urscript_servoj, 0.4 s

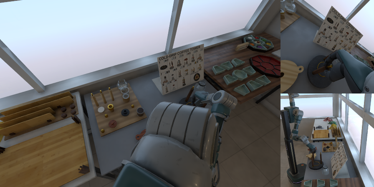R joints -24 2 97 104 47 -77 -37, -15 -582 161, 0 0 -100, 61 -79 0, 10, tips 9 34 123, 24 57 124, 9 62 125, -10 43 56, -22 42 51. Torso joints 811. Base. Head -61 53. Camera 84 -70 804, 29 -53 -80, -88 -48 0
servoj([-0.4136, 0.0265, 1.7003, 1.8111, 0.8189, -1.3450, -0.6519])
rq_move(228)
set_thumb([0.009, 0.034, 0.123])
set_index([0.024, 0.057, 0.124])
set_middle([0.009, 0.062, 0.125])
set_ring([-0.010, 0.043, 0.056])
set_little([-0.022, 0.042, 0.051])
set_torso([0.811])
set_base([0.000, 0.000, 0.0000])
set_head([-1.0703, 0.9212])

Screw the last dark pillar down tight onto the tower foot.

servoj([-0.3945, 0.0136, 1.6998, 1.8354, 0.7646, -1.3337, -0.5922])
rq_move(254)
set_thumb([0.024, 0.064, 0.109])
set_index([0.021, 0.046, 0.119])
set_middle([0.005, 0.042, 0.115])
set_little([-0.021, 0.042, 0.051])
set_head([-1.0686, 0.9211])
